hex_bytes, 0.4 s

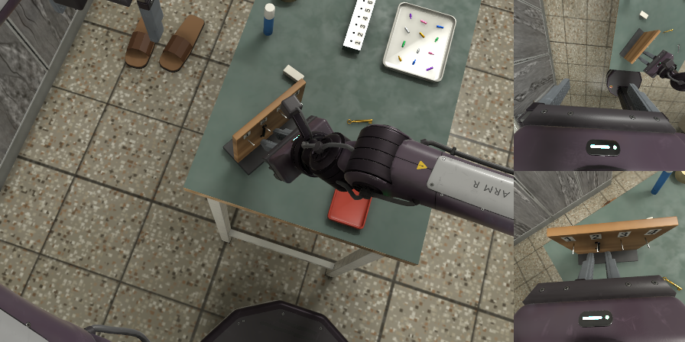R 45 839 294, -40 81 44, 74 0 67, 20. L -165 514 333, 0 100 0, 95 0 -31, 110. Camera 925, 2 96 27, 100 -2 0

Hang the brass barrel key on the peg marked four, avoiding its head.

6F08E060182374F6E5D197FE8007FF800800800000
